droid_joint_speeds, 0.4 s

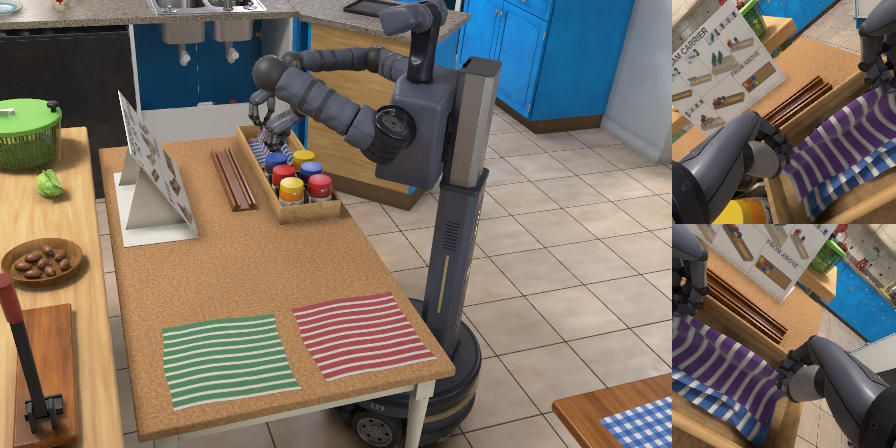R joints 83 46 -82 96 86 -55 6, 586 -130 82, -4 7 -100, 72 70 1, 0, tips 15 43 123, 21 55 125, 4 53 124, -12 50 122, -27 51 109. L joints 114 7 -114 112 77 -88 141, 468 7 82, 5 -6 -100, -81 -59 -1, 0, tips 16 -46 121, 21 -58 126, 4 -55 124, -13 -51 122, -28 -53 109. Torso joints 585. Base. Camera -381 1821 1035, 29 -80 -52, -93 -36 5

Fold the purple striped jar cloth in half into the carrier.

[-0.08, 0.01, 0.01, 0.01, -0.07, 0.16, -0.01, 1.00, 0.000, 0.000, 0.000, 0.000, 0.000, 0.000, 0.000, 0.000, 0.000, 0.000, 0.000, 0.000, 0.000, 0.000, 0.000, -0.02, -0.05, -0.08, 0.00, -0.10, -0.04, 0.08, 1.00, 0.000, 0.000, 0.000, 0.000, 0.000, 0.000, 0.000, 0.000, 0.000, 0.000, 0.000, 0.000, 0.000, 0.000, 0.000, 0.000, 0.000, 0.000, 0.000]
